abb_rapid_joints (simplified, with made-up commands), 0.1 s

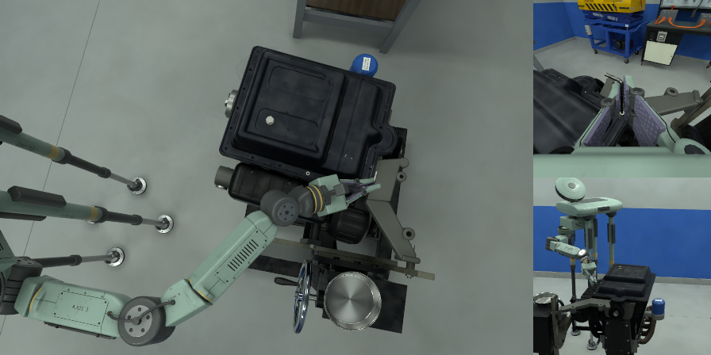R joints -40 102 -98 63 -133 35 63, 510 831 1019, 30 89 -34, 95 -32 -1, 4. Torso joints 617. Camera 476 552 1885, -14 9 -99, 56 83 0
MoveAbsJ [-39.6,101.6,-97.8,63.2,-132.8,34.8,62.9], v10, fine, tool0;
g_MoveTo 3.7;
Set_torso [616.6];

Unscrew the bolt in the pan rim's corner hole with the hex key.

MoveAbsJ [-43.7,101.5,-97.8,61.6,-139.4,45.2,71.6], v200, fine, tool0;
g_MoveTo 0.0;
